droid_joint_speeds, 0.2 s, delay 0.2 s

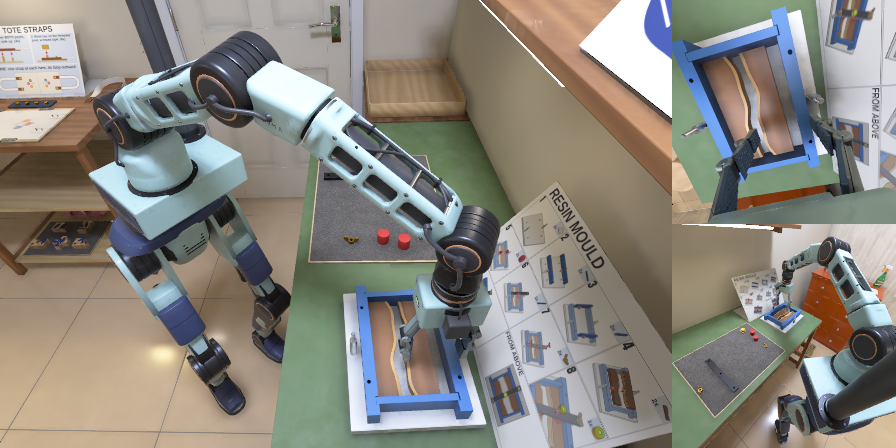R joints -4 62 9 59 -10 60 61, 673 99 90, 0 0 -100, 73 68 0, 86. Torso joints 404. Base. Camera 765 -234 709, -49 52 -70, 76 65 -4

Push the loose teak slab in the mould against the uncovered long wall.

[0.00, 0.07, -0.01, -0.01, 0.00, -0.06, 0.00, 0.27, 0.000, 0.000, 0.000, 0.00]
